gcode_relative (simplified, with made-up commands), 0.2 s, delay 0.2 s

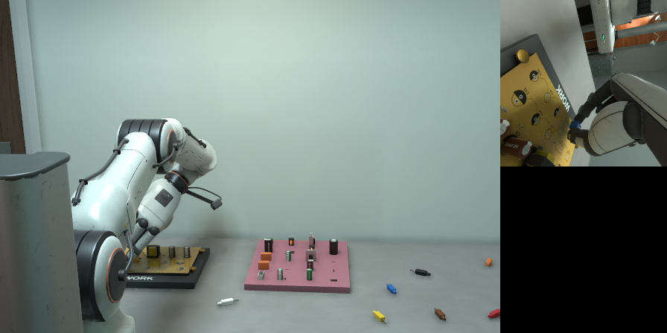R 659 148 67, -2 66 -75, -100 -1 2, 0, tips 31 50 177, 31 85 179, 8 57 91, -14 54 83, -30 53 77. Base. Camera -658 -344 593, 96 14 -23, 13 -99 -3

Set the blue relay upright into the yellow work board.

G91 G1 X0.4 Y-0.2 Z-0.3
